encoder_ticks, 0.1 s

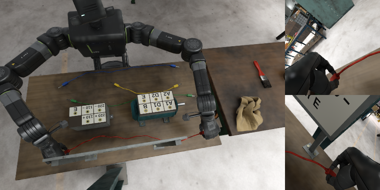R joints 115 40 -91 77 -97 64 -158, 684 -214 870, -4 -2 -100, 95 29 -4, 4, tips 15 32 124, 16 59 125, 7 44 63, -10 41 57, -22 41 52. L joints 122 54 -104 64 74 -60 25, 697 492 887, 4 17 -98, -97 -22 -7, 3, tips 15 -33 124, 17 -58 125, 6 -44 63, -10 -41 57, -22 -41 51. Torso joints 127. Base. Camera 721 114 1647, -34 11 -93, 15 99 6
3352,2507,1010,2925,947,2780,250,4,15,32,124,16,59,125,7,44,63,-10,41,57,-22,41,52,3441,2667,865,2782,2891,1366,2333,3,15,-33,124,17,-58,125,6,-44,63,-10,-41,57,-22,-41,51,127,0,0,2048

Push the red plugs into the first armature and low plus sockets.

3352,2543,1053,2954,1001,2770,303,0,16,39,122,17,52,123,7,45,63,-10,41,57,-22,42,51,3471,2722,909,2854,2931,1339,2400,0,17,-50,118,19,-40,118,6,-45,63,-10,-41,57,-21,-41,51,127,0,0,2048
